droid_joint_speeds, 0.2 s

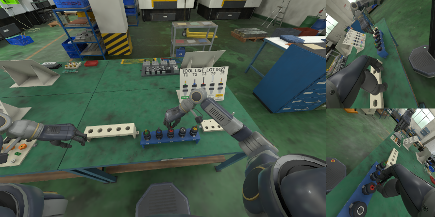R joints 44 53 -74 93 83 -83 -55, 428 -85 199, 0 0 -100, -8 100 0, 2, tips 16 40 123, 24 58 125, 5 57 124, -10 43 56, -22 41 51. L joints 94 61 -71 96 99 -101 -73, 340 374 255, 0 0 -100, -25 97 0, 40, tips 15 -19 124, 24 -74 125, 7 -74 125, -10 -40 66, -21 -39 60. Torso joints 736. Base. Camera 110 -6 743, 64 -6 -77, -9 -100 0

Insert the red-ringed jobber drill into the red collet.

[0.05, -0.07, -0.06, 0.02, -0.06, 0.03, -0.04, 1.00, 0.000, 0.000, 0.000, 0.000, 0.000, 0.000, 0.000, 0.000, 0.000, 0.000, 0.000, 0.000, 0.000, 0.000, 0.000, 0.00, 0.00, 0.00, 0.00, 0.00, 0.00, 0.00, 0.58, 0.000, 0.000, 0.000, 0.000, 0.000, 0.000, 0.000, 0.000, 0.000, 0.000, 0.000, 0.000, 0.000, 0.000, 0.000, 0.000, 0.000, 0.000, 0.00]
